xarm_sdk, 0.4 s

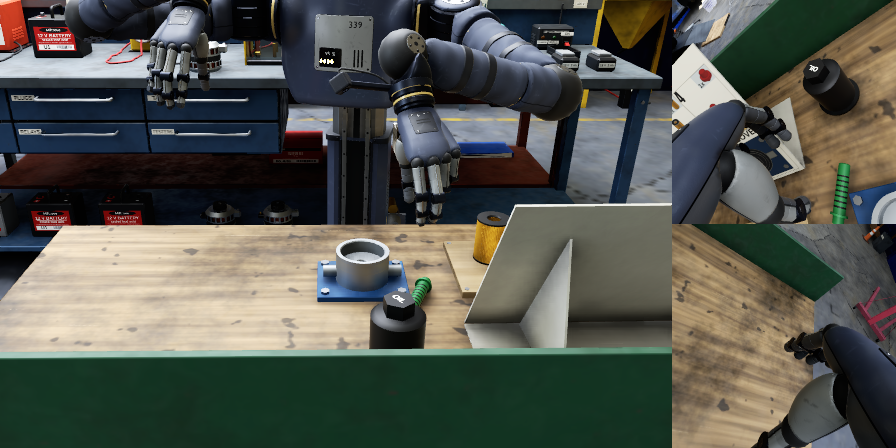R 472 -190 290, 0 0 -100, 100 0 0, 96, tips 15 -12 123, 21 106 124, 4 106 125, -13 107 122, -28 104 102. L 607 210 179, -4 6 -100, -90 -43 1, 60, tips 15 -9 124, 24 -84 125, 6 -85 125, -10 -40 66, -21 -39 60. Camera 1455 265 551, -88 -18 -43, -21 98 1
right.set_servo_cartesian([472.3, -189.9, 289.6, 180.0, 0.0, 90.0])
right.set_gripper_position(850)
right.move_thumb(14.9, -12.0, 123.1)
right.move_index(21.1, 105.6, 124.2)
right.move_middle(3.9, 106.3, 125.3)
right.move_ring(-12.5, 106.7, 121.6)
right.move_little(-28.1, 104.3, 102.2)
left.set_servo_cartesian([606.6, 210.0, 178.6, 179.6, 3.9, -64.8])
left.set_gripper_position(534)
left.move_thumb(15.0, -9.2, 124.1)
left.move_index(24.0, -84.3, 125.4)
left.move_middle(6.3, -84.8, 125.3)
left.move_ring(-10.0, -40.4, 66.2)
left.move_little(-21.4, -39.1, 59.9)

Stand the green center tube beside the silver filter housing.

right.set_servo_cartesian([472.3, -190.0, 289.5, 180.0, 0.0, 90.0])
left.set_servo_cartesian([630.7, 208.3, 131.9, 179.1, 6.6, -48.0])
left.move_thumb(15.0, -9.3, 124.1)
left.move_index(24.0, -84.8, 125.2)
left.move_ring(-10.0, -40.4, 66.3)
left.move_little(-20.7, -38.6, 60.6)
